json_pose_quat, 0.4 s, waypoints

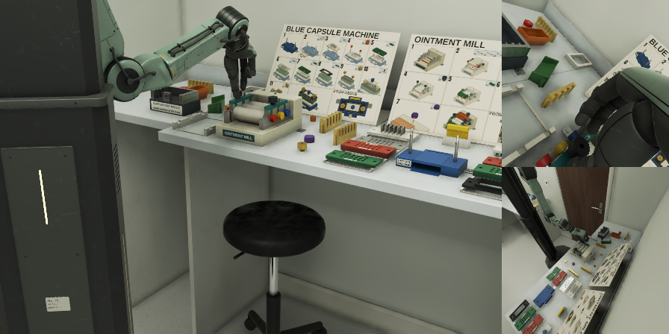R 501 -397 131, 17 -4 -98, 95 -25 17, 41, tips 16 24 149, 31 84 150, 8 84 150, -14 49 80. Base. Camera -1243 -311 533, 93 -7 -35, -7 -100 -1
{"arm": {"position": [0.501, -0.397, 0.131], "rotation": [0.068, 0.788, 0.610, 0.054], "gripper": 0.041, "thumb": [0.016, 0.024, 0.149], "index": [0.031, 0.084, 0.150], "middle": [0.008, 0.084, 0.150], "ring": [-0.014, 0.049, 0.080]}, "base": [0.000, 0.000, 0.000]}

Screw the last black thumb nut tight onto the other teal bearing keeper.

{"arm": {"position": [0.494, -0.394, 0.132], "rotation": [0.067, 0.789, 0.608, 0.056], "gripper": 0.037, "thumb": [0.020, 0.028, 0.149], "ring": [-0.014, 0.049, 0.079]}, "base": [0.000, 0.000, 0.001]}
